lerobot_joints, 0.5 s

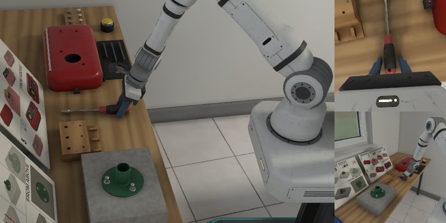R joints 30 49 111 84 12 -114, 572 -242 15, 39 2 -92, 4 -100 0, 46. Torso joints 507. Base. Camera 573 1061 1065, -10 -77 -63, -100 6 7
{"j1.pos": 30.0, "j2.pos": 48.6, "j3.pos": 110.6, "j4.pos": 84.2, "j5.pos": 12.0, "j6.pos": -114.3, "grip.pos": 42, "t1.pos": 507.1, "forward.pos": 0.0, "left.pos": 0.0, "turn_left.pos": 0.0}

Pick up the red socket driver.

{"j1.pos": 30.0, "j2.pos": 48.6, "j3.pos": 110.5, "j4.pos": 83.8, "j5.pos": 12.0, "j6.pos": -113.8, "grip.pos": 0, "t1.pos": 507.1, "forward.pos": 0.2, "left.pos": 0.0, "turn_left.pos": 0.0}
